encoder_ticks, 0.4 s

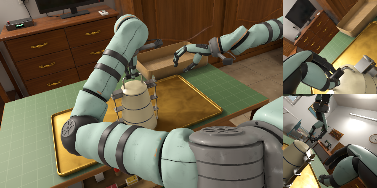R joints 86 64 -69 125 39 -43 86, 516 -20 228, 35 46 -82, 63 53 57, 24, tips 13 21 105, 18 57 105, 3 58 105. L joints 74 49 -30 106 95 -123 90, 568 150 238, 0 0 -100, -99 10 0, 12, tips 13 -26 105, 18 -50 106, 3 -51 106. Torso joints 181. Camera -50 408 600, 75 -35 -56, -48 -87 -11
3029,2779,1258,3474,2489,1564,3029,24,13,21,105,18,57,105,3,58,105,2889,2603,1705,3259,3134,646,3077,12,13,-26,105,18,-50,106,3,-51,106,181

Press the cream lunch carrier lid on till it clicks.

3028,2779,1258,3473,2488,1564,3029,24,13,20,105,18,57,105,3,58,105,2891,2603,1706,3258,3136,645,3077,17,13,-23,105,18,-53,106,3,-54,106,182
